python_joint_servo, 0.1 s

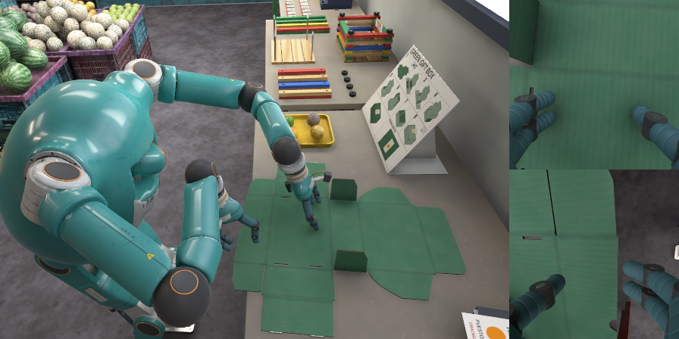R joints 89 51 -69 136 -122 96 100, 394 -88 41, 32 1 -95, -95 -1 -32, 59, tips 0 -38 145, 12 37 146, -12 38 147. L joints 92 38 -65 92 -126 88 -17, 583 52 21, 35 5 -93, 3 -100 -4, 78, tips 0 48 146, 12 -47 147, -12 -48 146. Torso joints 404. Base. Camera 535 -711 790, -12 77 -63, 99 12 -4
right.servo_j([1.547, 0.899, -1.209, 2.376, -2.130, 1.680, 1.753])
right.gripper.move(0.059)
right.move_thumb(0.000, -0.038, 0.145)
right.move_index(0.012, 0.037, 0.146)
right.move_middle(-0.012, 0.038, 0.147)
left.servo_j([1.600, 0.661, -1.137, 1.610, -2.192, 1.536, -0.291])
left.gripper.move(0.078)
left.move_thumb(0.000, 0.048, 0.146)
left.move_index(0.012, -0.047, 0.147)
left.move_middle(-0.012, -0.048, 0.146)
torso.move(0.404)
base.move(0.000, 0.000, 0.000)

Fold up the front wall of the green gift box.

right.servo_j([1.489, 0.879, -1.259, 2.348, -2.227, 1.648, 1.746])
right.move_thumb(0.000, -0.039, 0.145)
right.move_middle(-0.012, 0.037, 0.146)
left.servo_j([1.590, 0.661, -1.141, 1.606, -2.195, 1.522, -0.295])
left.gripper.move(0.081)
left.move_thumb(0.000, 0.051, 0.146)
left.move_middle(-0.012, -0.047, 0.148)
